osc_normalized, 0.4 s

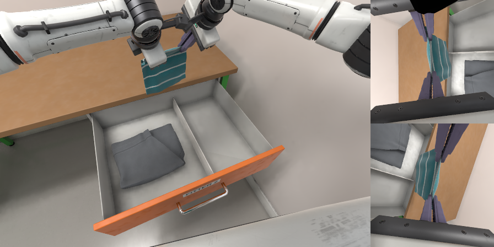R 722 -122 998, 59 26 -76, 69 32 65, 5. L 673 -3 999, 67 2 -74, -70 -31 -64, 4. Base. Head -11 53. Camera 143 -15 1320, 59 -12 -80, -20 -98 0

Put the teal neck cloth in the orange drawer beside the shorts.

[0.000, 0.000, 0.000, 0.000, 0.000, 0.000, 1.00, -0.001, -0.005, 0.000, 0.000, 0.000, 0.000, 0.97, 0.000, 0.000, -0.306, 0.000, 0.000]
